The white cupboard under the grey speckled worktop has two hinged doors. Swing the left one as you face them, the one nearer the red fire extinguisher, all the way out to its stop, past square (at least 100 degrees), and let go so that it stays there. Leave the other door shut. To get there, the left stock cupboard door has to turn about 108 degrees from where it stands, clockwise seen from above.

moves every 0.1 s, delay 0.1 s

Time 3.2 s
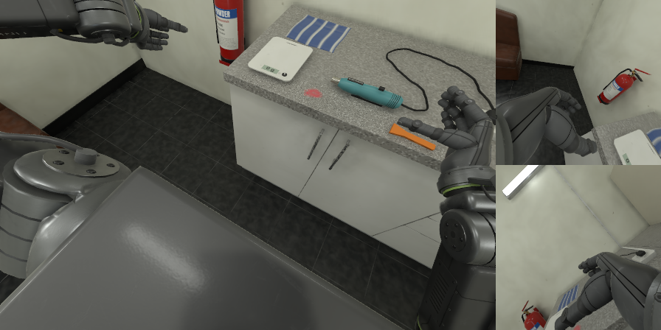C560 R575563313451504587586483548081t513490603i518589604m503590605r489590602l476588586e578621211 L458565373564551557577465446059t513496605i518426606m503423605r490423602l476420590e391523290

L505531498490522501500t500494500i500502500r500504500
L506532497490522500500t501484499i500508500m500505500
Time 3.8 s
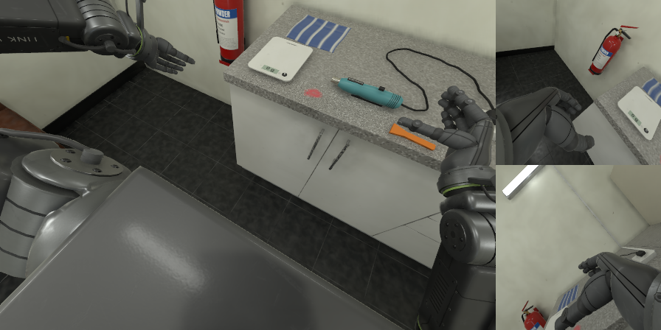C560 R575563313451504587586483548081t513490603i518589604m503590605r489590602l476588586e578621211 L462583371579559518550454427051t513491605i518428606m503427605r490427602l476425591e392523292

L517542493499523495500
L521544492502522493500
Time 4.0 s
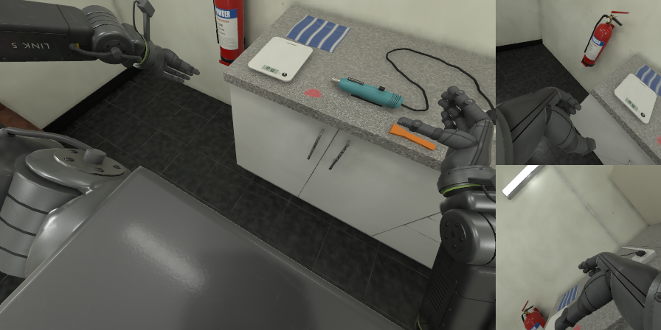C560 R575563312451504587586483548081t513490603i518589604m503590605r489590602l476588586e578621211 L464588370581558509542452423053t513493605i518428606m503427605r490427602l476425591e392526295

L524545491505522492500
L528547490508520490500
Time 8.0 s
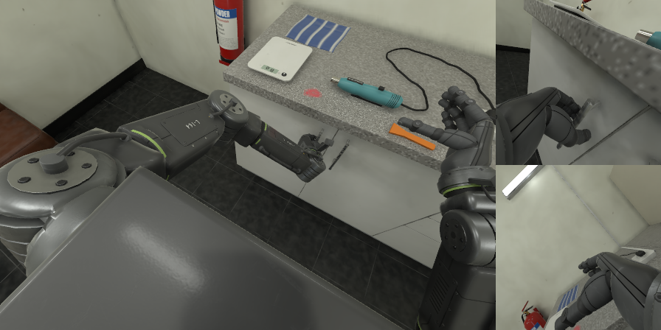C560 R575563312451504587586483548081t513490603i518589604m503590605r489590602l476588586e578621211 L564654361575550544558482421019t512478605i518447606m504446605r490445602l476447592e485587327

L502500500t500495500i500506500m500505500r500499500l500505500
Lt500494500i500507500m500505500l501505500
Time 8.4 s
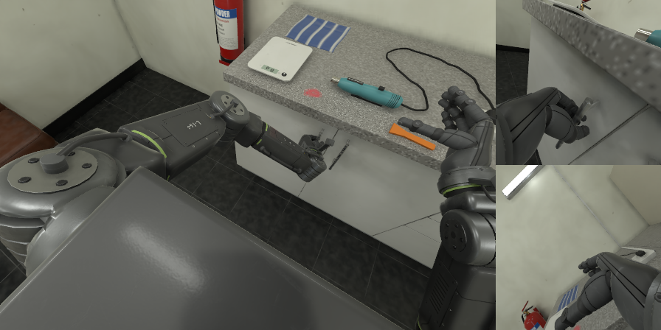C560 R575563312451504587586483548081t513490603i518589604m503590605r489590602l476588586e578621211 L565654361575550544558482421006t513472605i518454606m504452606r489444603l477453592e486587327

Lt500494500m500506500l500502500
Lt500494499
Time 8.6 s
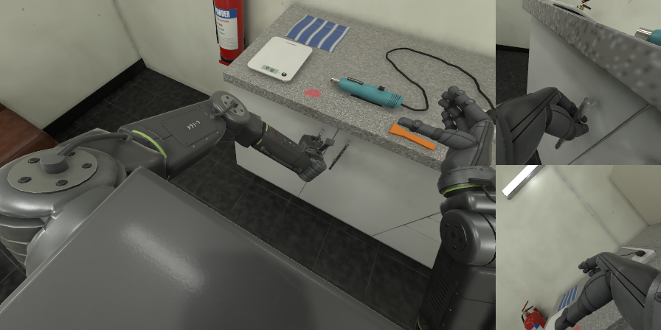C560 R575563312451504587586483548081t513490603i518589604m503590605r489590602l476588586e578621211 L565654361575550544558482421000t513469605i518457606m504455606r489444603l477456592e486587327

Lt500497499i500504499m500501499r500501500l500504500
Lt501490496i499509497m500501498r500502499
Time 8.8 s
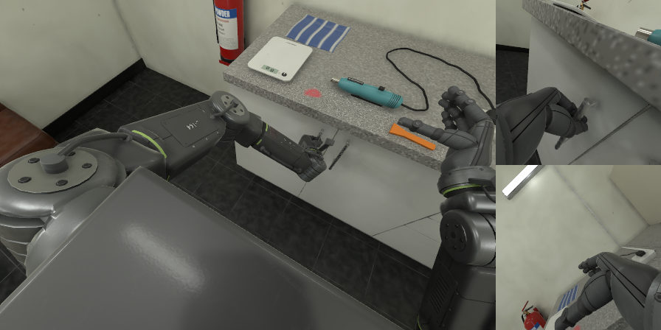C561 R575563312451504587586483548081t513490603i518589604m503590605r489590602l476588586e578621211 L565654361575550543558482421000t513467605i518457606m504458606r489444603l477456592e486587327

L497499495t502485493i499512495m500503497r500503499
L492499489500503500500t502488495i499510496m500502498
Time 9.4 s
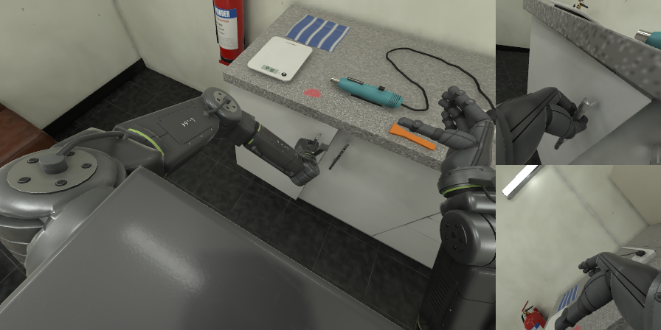C561 R575563312451504587586483549081t513490603i518589604m503590605r489590602l476588586e578621211 L561654355577550539553482417000t512464603i518459605m503458604r489446602l477460592e482586328

L458500458500514502500t504484493i498513494m501504498
L452501456500515502500t505481491i499514493
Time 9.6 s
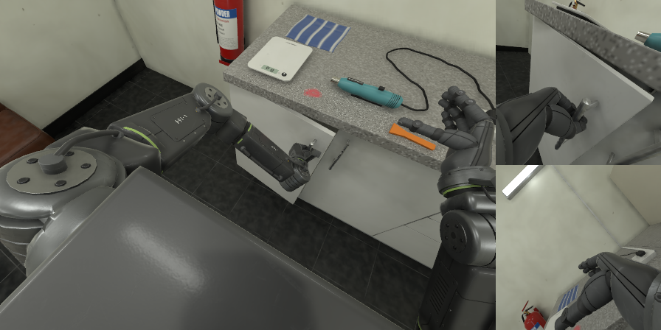C561 R575563312451504587586483549081t513490603i518589604m503590605r489590602l476588586e578621211 L557654350579551534549482415000t511464603i517459605m503459604r489446602l477460592e477585331

L447501456500515502500
L444502458500515502500t505482492
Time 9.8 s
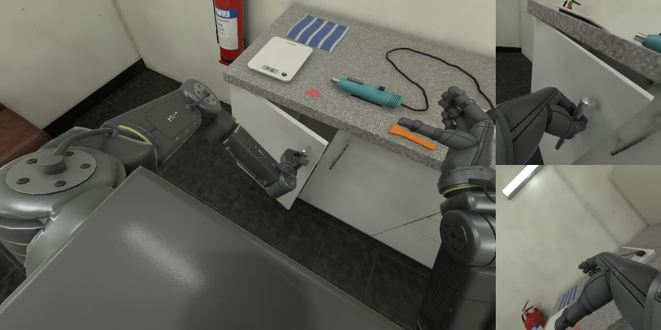C560 R575563312451504587586483549081t513490603i518589604m503590605r489590602l476588586e578621211 L547654341581552526540483410000t512464603i517459605m504459604r489446602l477460592e470585333

L441501461500514502500e444501501
L438501465500513502500e433505494
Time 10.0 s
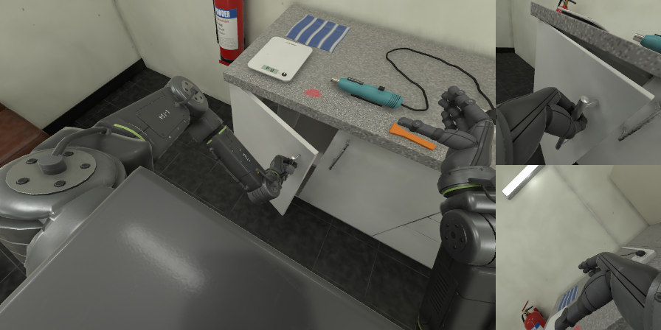C560 R575563312451504587586483549081t513490603i518589604m503590605r489590602l476588586e578621211 L538654334582553519533483407000t512463603i517459605m504459604r489446602l477460591e463584334

L436501468500513501500e426504488
L434501472501512501500t505484493e425499484
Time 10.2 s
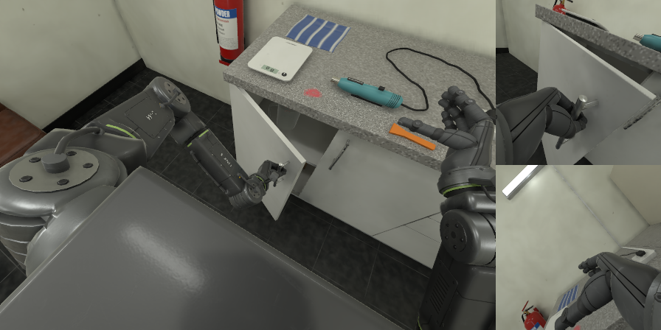C560 R575563312451504587586483549081t513490603i518589604m503590605r489590602l476588586e578621211 L530655330583554514528483405000t512463603i517459605m504459604r489446602l477460591e453584334

L432501476502512501500t504483492i499513494e424494479
L431501480502511502500e429486478
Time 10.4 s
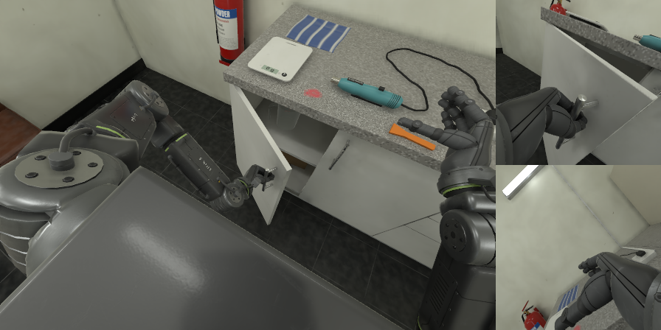C560 R575563312451504587586483549081t513490603i518589604m503590605r489590602l476588586e578621211 L517655324583555508520484403000t511463603i517459605m504458604r489446602l477461591e441585332

L429501484502510502500e434479477
L428501488502509502500t504483492i499514494e436473473
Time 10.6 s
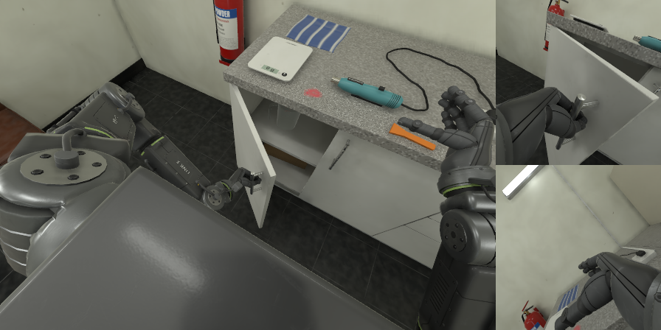C560 R575563312451504587586483549081t513490603i518589604m503590605r489590602l476588586e578621211 L506655321583556503514485402000t511462603i517459605m504458604r489447602l477461591e429583328

L428501492502508502500e437470468
L427501496502508502500e441467464
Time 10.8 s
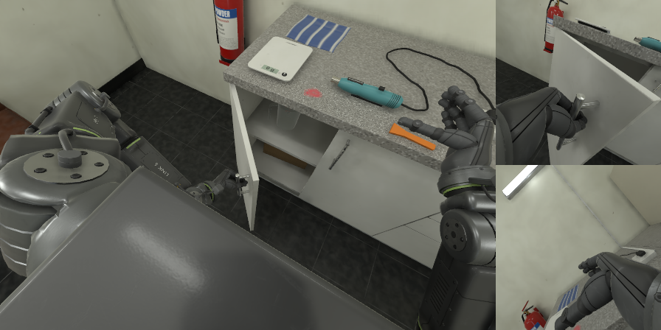C560 R575563312451504587586483549081t513490603i518589604m503590605r489590602l476588586e578621211 L495655319582557500509486401000t511462603i517458605m504458604r489447602l477461591e418579324

L427501500502507502500e450465466
L427500504502507503500t503486494i499512495r500501500
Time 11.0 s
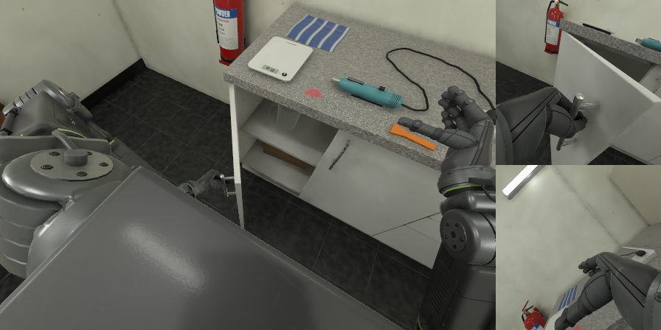C560 R575563312451504587586483549081t513490603i518589604m503590605r489590602l476588586e578621211 L483655318582557497505487401000t511462603i517458605m504458604r489447601l477461591e408574318

L427500508503506503500t502496498i500507498m499501500r500500501
L428500512503505503500t501502500i500503499m499499501r500499500
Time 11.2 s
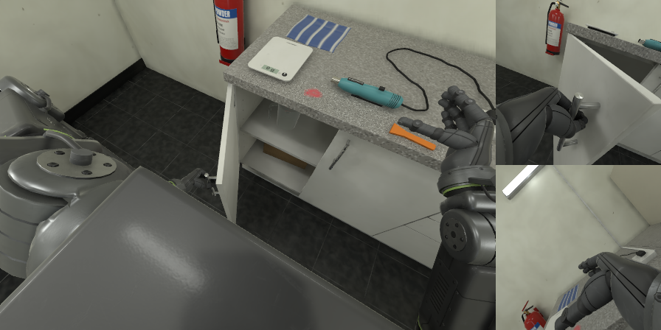C560 R575563312451504587586483549081t513490603i518589604m503590605r489590602l476588586e578621211 L471655319581559494501488401000t512462603i520460605m504458604r489447602l477461591e401568313

L429500516503504502500t500502500r500501500
L430500520503504502500r500501500
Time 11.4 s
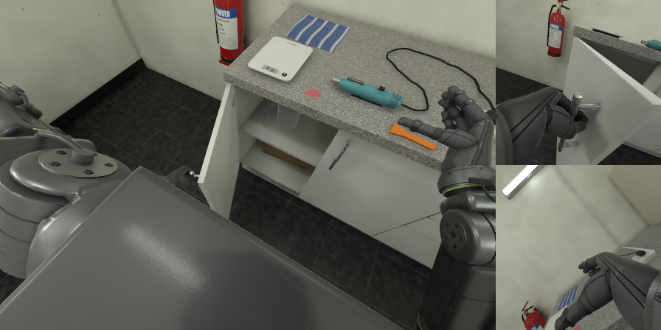C560 R575563312451504587586483549081t513490603i518589604m503590605r489590602l476588586e578621211 L460655321580560493499490401000t512464603i519459605m503458605r489447602l477461591e397562309

L432500525503503502500r500501500
L433500529503503503500
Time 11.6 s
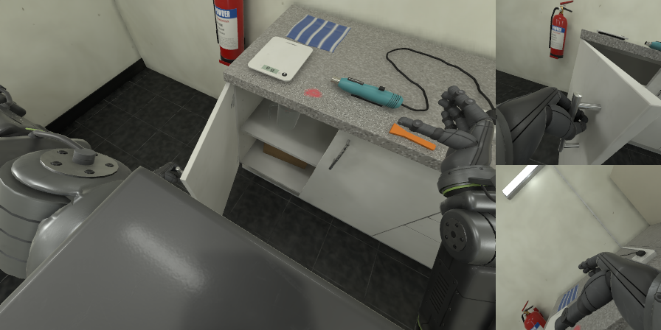C560 R575563312451504587586483549081t513490603i518589604m503590605r489590602l476588586e578621211 L449655325579560492496491400000t512465603i519458606m503457605r489447602l477461591e394559307

L435500533503502503500m500501500
L437500536504501503500m500501499
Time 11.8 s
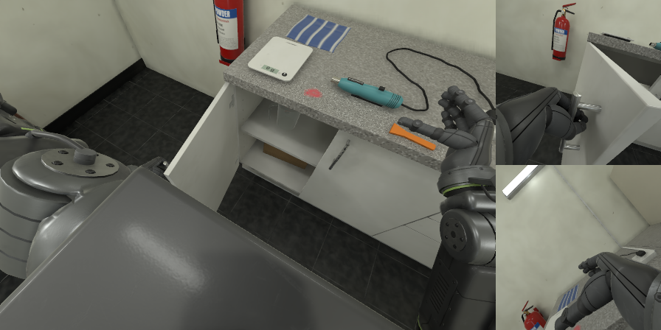C560 R575563312451504587586483549081t513490603i518589604m503590605r489590602l476588586e578621211 L441655329579561491495492400000t512465603i519458606m503457605r489447602l477461591e393557305

L440500539504500502500t501498499
L443500542504500502500t501498500i498505498
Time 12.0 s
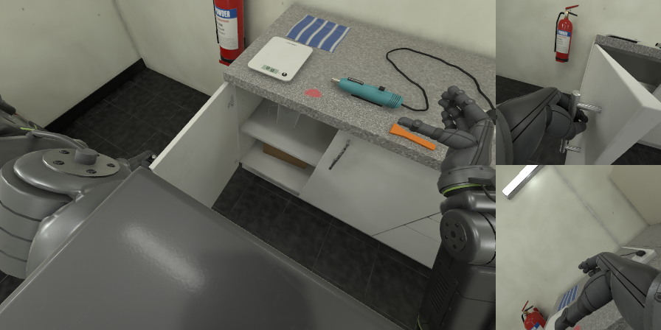C560 R575563312451504587586483549081t513490603i518589604m503590605r489590602l476588586e578621211 L428656336577563491494494400000t512465603i519457606m503458605r489447602l477461591e393556305

L448499543504499502500i498506498
L453499542
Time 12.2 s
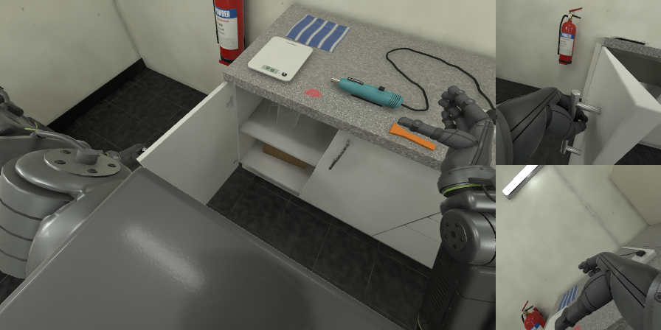C560 R575563312451504587586483549081t513490603i518589604m503590605r489590602l476588586e578621211 L419656343577564492493496400000t512464603i519457606m503458605r489447602l477461591e394558306

L460499537503498502500t501498500
L468499533503498502500
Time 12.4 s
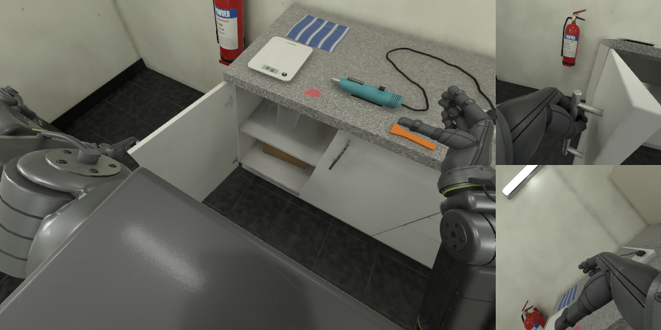C561 R575563312451504587586483549081t513490603i518589604m503590605r489590602l476588586e578621211 L412656350576564493493497400000t512464603i518457606m503458605r489447602l477460592e396561308

L475499526
L482499520503498501500
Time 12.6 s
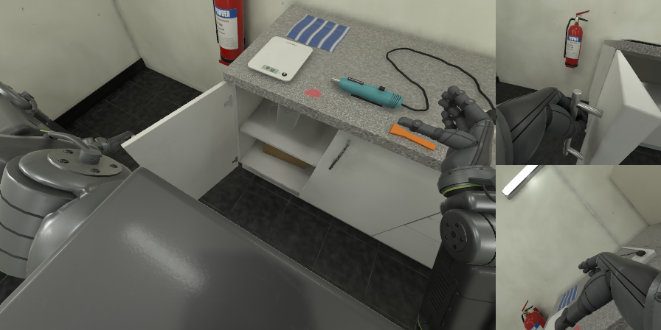C561 R575563312451504587586483549081t513490603i518589604m503590605r489590602l476588586e578621211 L407656356576565494494498400000t512464604i518457606m503458605r489447602l477460592e397565309

L487498513
L492498507
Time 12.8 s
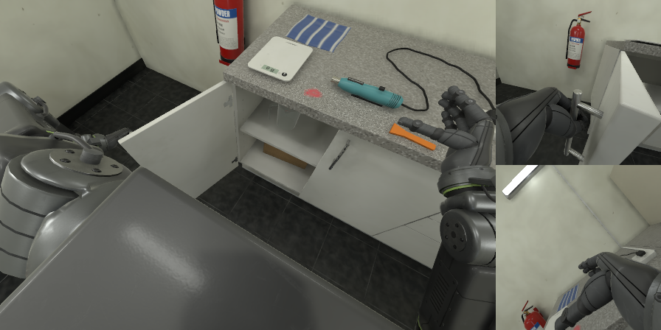C561 R575563312451504587586483549081t513490603i518589604m503590605r489590602l476588586e578621211 L404656359575566495494499400000t512464604i518457606m503457605r489447602l477460592e399568310

hold
Lt501495498i499508497r500501500
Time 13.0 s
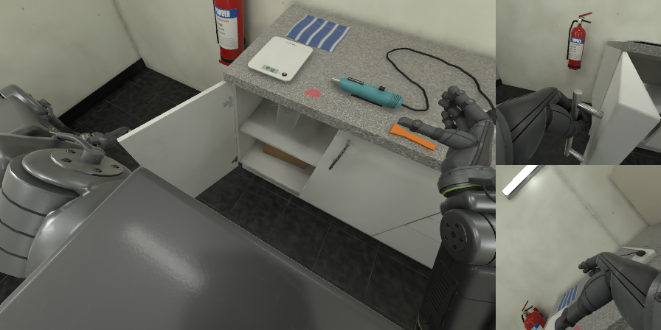C561 R575563312451504587586483549081t513490603i518589604m503590605r489590602l476588586e578621211 L403656360575566495494499400000t512464604i518457606m503457605r489447602l477460592e400570310

Lt502487494i498512495m501504498r500502499
Lt503481491i498515493m501506497r500503499
Lt502486494i498511495m501504498r500502500
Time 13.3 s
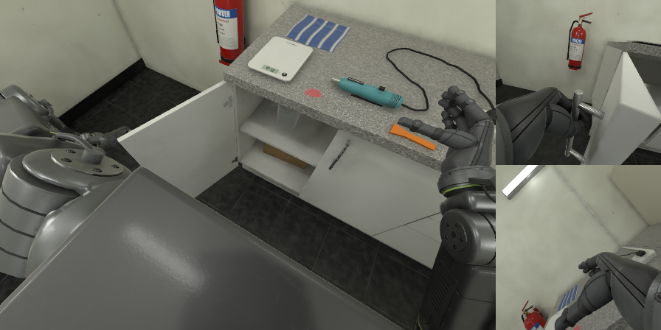C560 R575563312451504587586483548081t513490603i518589604m503590605r489590602l476588586e578621211 L403656361575566496495500400000t512463603i518458606m503457605r489448602l477460592e400570311

Lt501496499i500504499m500501500r500500501
L497498500t501502500i502499500m500499500r500499500
L497498501t501503501i501499501m499498500r500498500l500498500
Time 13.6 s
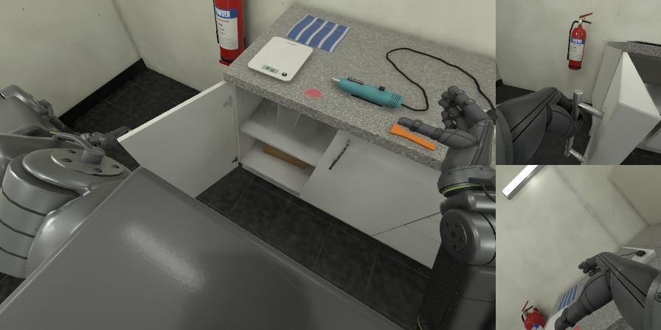C560 R575563312451504587586483548081t513490603i518589604m503590605r489590602l476588586e578621211 L403656361575566496495500400000t511462603i517457606m504457605r489448602l477460592e400570311

L497497501t500503501i501499500m499498500r500497500l500497500
Lt500503500i500496500m499497499r500496500l500497500
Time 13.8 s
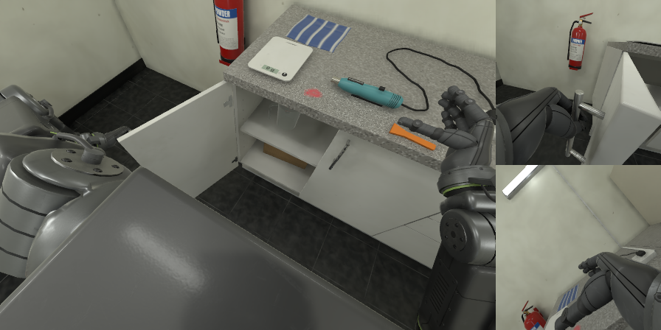C560 R575563312451504587586483548081t513490603i518589604m503590605r489590602l476588586e578621211 L403656361575566496495500400000t512464603i519456606m503456605r489448602l477460592e400570311

L498497500t500506500i500493500m500494500r500494500l500494500
L498497501t500513500i500488500m500492499r500491500l499486501
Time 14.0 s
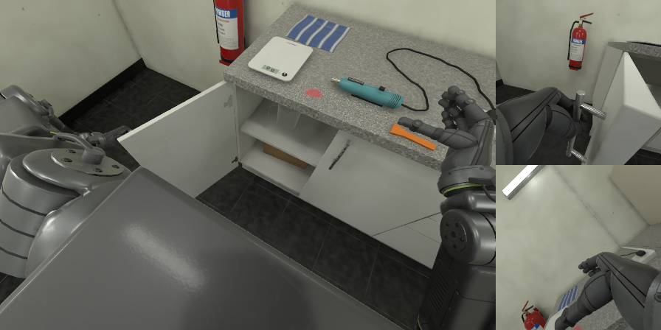C560 R575563312451504587586483548081t513490603i518589604m503590605r489590602l476588586e579621211 L403656361575566496495500400000t512466604i519455606m503454606r489445602l477458591e400570311

Lt500517501i500484500m500485499r500487500l500480500
Lt501518500i499484499m501484499r500488500l500482501
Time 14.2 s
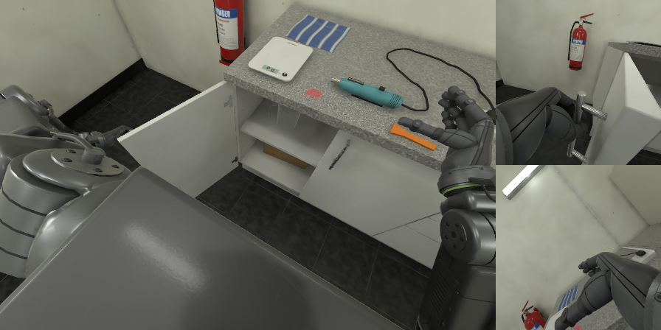C560 R575563312451504587586483548081t513490603i518589604m503590605r489590602l476588586e579621211 L402655361575566496495500400009t512471604i518449606m503449605r489441602l477452592e400570311

L499497500t501511500m501488500r500490500l500489500
L495494501r500495500l500493499
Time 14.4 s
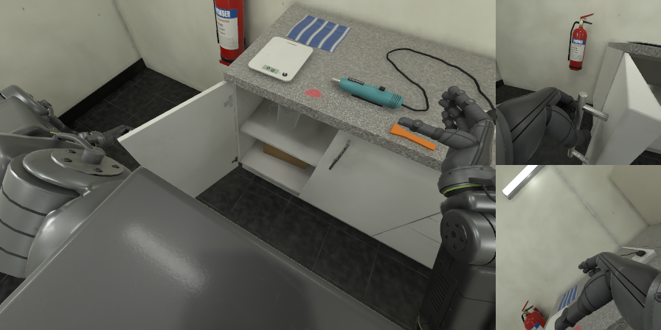C560 R575563312451504587586483548081t513490603i518589604m503590605r489590602l476588586e579621211 L402655361575566496495500400031t512482604i518439606m503439605r489432602l477439592e400570311

L490489502r500499500l500496499
L484483502r500503500
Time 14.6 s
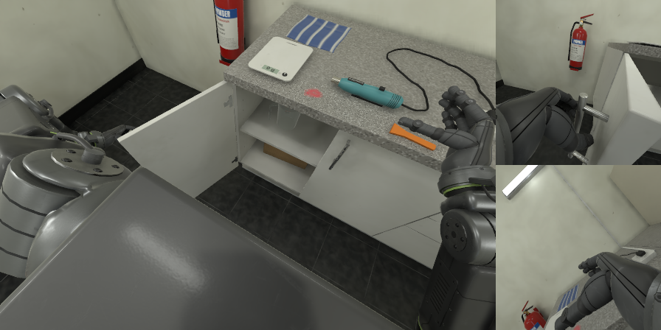C560 R575563312451504587586483548081t513490603i518589604m503590605r489590602l476588586e579621211 L402655361575566496495500400040t513487604i518434605m504434605r489429602l477435593e400570311

L479477502r500504500
L476470502r500504500
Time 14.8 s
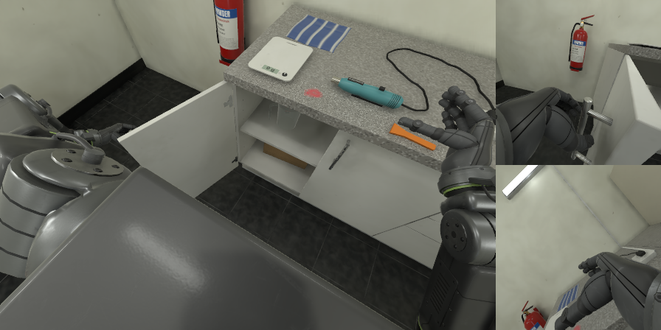C560 R575563312451504587586483548081t513490603i518589604m503590605r489590602l476588586e579621211 L399653362575566497495500400042t513488604i518433605m504434605r489429602l477432592e400569310

L473464501
L473459500
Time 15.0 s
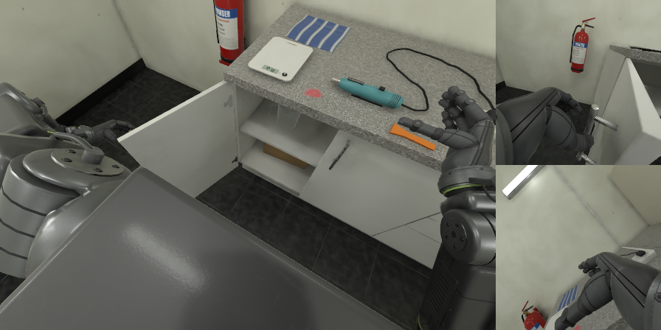C560 R575563312451504587586483548081t513490603i518589604m503590605r489590602l476588586e579621211 L396650362575566496495500400042t513488604i518433605m504434605r489431602l477432592e399568310

L474457498
L478459496
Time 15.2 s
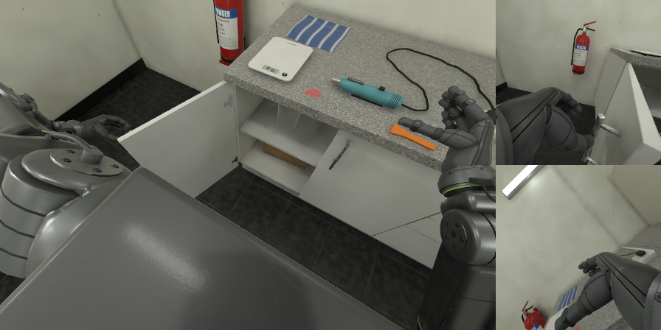C560 R575563312451504587586483548081t513490603i518589604m503590605r489590602l476588586e579621211 L392644363575566496495500400042t513488604i518433605m504434605r489432602l477432592e397564309

L481462495
L486467495
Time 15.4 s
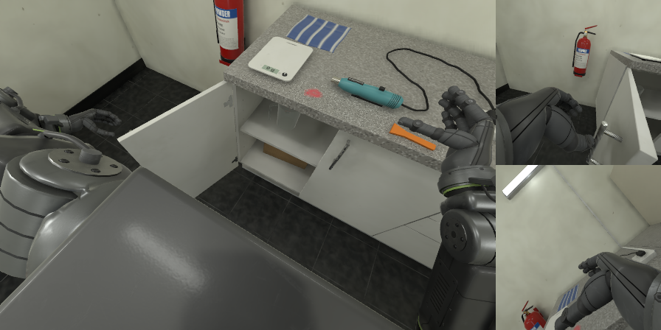C560 R575563312451504587586483548081t513490603i518589604m503590605r489590602l476588586e579621211 L387635363575566497495500400042t513488604i518433605m504434605r489432602l477432592e395560307

L489473495
L494482496
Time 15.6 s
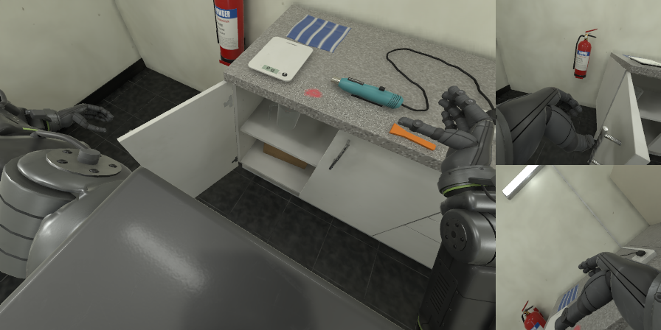C560 R575563313451504587586483548081t513490603i518589604m503590605r489590602l476588586e579621211 L384631362575566497495500400042t513488604i518433605m504434605r489432602l477432592e394557305

hold
hold
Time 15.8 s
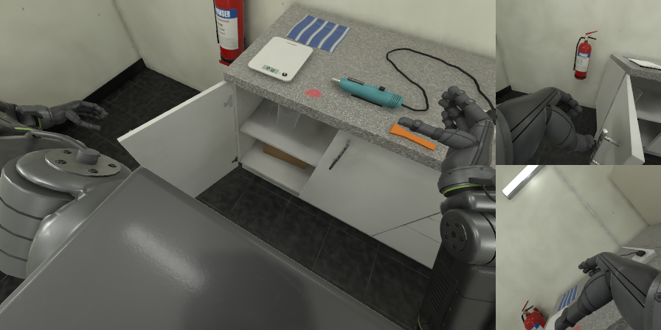C560 R575563313451504587586483548081t513490603i518589604m503590605r489590602l476588586e579621211 L382626362575566497495500400042t513488604i518433605m504434605r489432602l477432592e393554304

hold
hold
